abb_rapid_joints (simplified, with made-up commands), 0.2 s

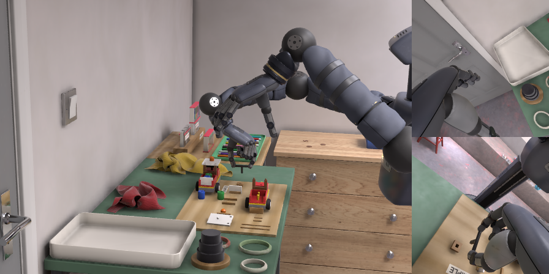R joints 103 33 -113 65 -51 111 38, 526 -262 938, 0 0 -100, -99 12 0, 23, tips 15 20 124, 15 73 125, 6 44 68, -9 40 60, -21 39 55. L joints 121 66 -80 91 88 -95 25, 521 390 1200, 0 0 -100, -100 0 0, 96, tips 15 12 123, 21 -106 124, 4 -106 125, -13 -107 122, -28 -104 102. Torso joints 620. Camera 533 1865 1550, 5 -97 -24, -100 -6 2
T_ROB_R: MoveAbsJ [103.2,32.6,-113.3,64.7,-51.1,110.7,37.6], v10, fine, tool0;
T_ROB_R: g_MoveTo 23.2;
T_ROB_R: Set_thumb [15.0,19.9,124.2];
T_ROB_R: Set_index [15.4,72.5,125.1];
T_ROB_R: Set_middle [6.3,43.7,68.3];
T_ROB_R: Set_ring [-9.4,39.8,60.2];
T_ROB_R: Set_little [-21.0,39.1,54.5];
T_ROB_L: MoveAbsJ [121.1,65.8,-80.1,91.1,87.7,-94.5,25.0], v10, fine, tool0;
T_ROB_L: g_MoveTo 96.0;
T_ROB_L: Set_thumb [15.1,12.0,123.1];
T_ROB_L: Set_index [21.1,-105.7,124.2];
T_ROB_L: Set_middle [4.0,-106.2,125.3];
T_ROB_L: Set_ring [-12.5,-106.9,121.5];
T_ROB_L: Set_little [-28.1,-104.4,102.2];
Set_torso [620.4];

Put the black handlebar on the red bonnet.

T_ROB_R: MoveAbsJ [106.4,31.2,-113.0,70.8,-47.0,109.2,44.0], v300, fine, tool0;
T_ROB_R: g_MoveTo 8.6;
T_ROB_R: Set_thumb [15.3,28.1,122.8];
T_ROB_R: Set_index [16.2,64.1,123.7];
T_ROB_R: Set_middle [6.3,43.7,65.3];
T_ROB_R: Set_ring [-10.4,40.8,58.2];
T_ROB_R: Set_little [-21.0,40.1,52.5];
T_ROB_L: MoveAbsJ [121.1,65.7,-80.1,91.0,87.7,-94.5,25.0], v10, fine, tool0;
